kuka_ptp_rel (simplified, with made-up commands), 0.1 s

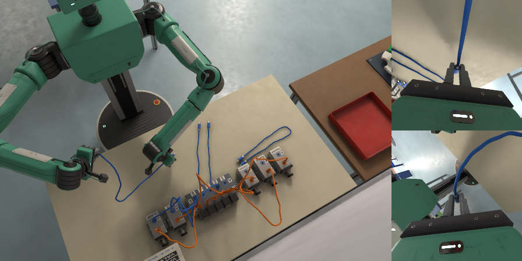R joints 104 47 -96 92 -40 100 2, 520 -213 323, -54 37 -76, 54 -54 -65, 13. L joints 89 12 -110 85 -90 89 0, 569 54 51, -9 32 -94, -96 -29 0, 13. Torso joints 653. Base. Camera 1057 -62 1389, -37 20 -91, 47 88 -1

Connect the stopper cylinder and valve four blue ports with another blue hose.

R: PTP_REL {A1 -0.98, A2 -1.54, A3 0.32, A4 0.43, A5 -2.85, A6 -4.36, A7 -0.02}
R: GRIP(0.0)
L: PTP_REL {A1 0.89, A2 4.14, A3 1.86, A4 3.20, A5 0.00, A6 -2.41, A7 2.61}
L: GRIP(0.4)
